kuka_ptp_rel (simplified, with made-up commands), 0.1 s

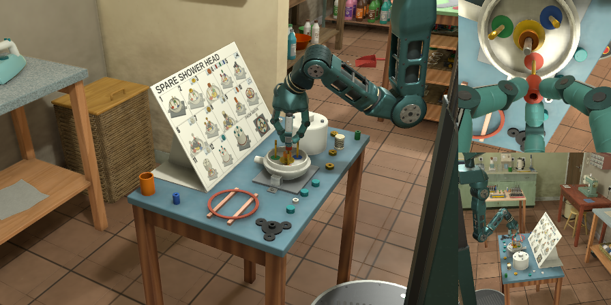R joints -15 -12 138 -27 -95 -146, 332 16 137, 0 0 -100, -87 49 0, 12, tips 0 -15 152, 12 7 152, -12 7 152. Torso joints 766. Base. Camera 243 1232 766, 18 -86 -48, -98 -19 -2

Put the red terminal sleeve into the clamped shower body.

PTP_REL {A1 0.16, A2 -0.73, A3 -1.76, A4 0.13, A5 2.27, A6 0.99}
GRIP(0.0)
